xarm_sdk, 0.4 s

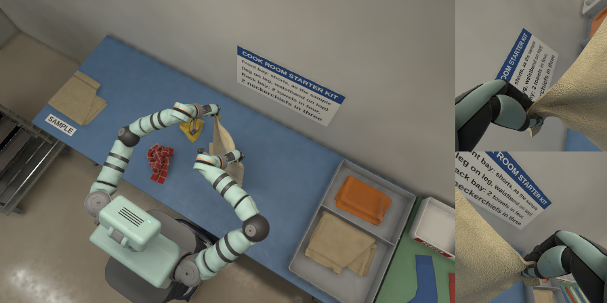R 501 -140 426, 20 -12 -97, 83 -51 23, 0, tips 9 34 105, 18 39 104, 4 44 106. L 629 46 426, 29 1 -96, -78 58 -23, 0, tips 12 -32 105, 19 -43 106, 4 -41 105. Base. Camera 128 -360 1707, 28 20 -94, 52 -85 -2
right.set_servo_cartesian([501.3, -140.1, 426.0, 166.5, 0.1, 58.5])
right.set_gripper_position(0)
right.move_thumb(9.2, 34.3, 105.3)
right.move_index(18.2, 39.0, 104.3)
right.move_middle(4.1, 44.1, 106.1)
left.set_servo_cartesian([629.4, 46.3, 426.4, -166.4, 10.0, -124.5])
left.set_gripper_position(0)
left.move_thumb(12.0, -31.7, 105.2)
left.move_index(18.5, -42.9, 105.7)
left.move_middle(3.5, -41.4, 105.4)
base.move(0.0, 0.0, 0.0)

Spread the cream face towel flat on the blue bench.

right.set_servo_cartesian([536.6, -164.1, 386.5, 161.2, 0.0, 58.6])
right.move_thumb(17.8, 73.3, 82.2)
right.move_index(14.2, 17.3, 90.5)
right.move_middle(4.1, 29.0, 97.6)
left.set_servo_cartesian([664.6, 21.7, 387.2, -161.3, 9.9, -124.5])
left.move_thumb(18.3, -69.7, 83.4)
left.move_index(14.4, -17.4, 90.6)
left.move_middle(4.1, -29.4, 98.0)
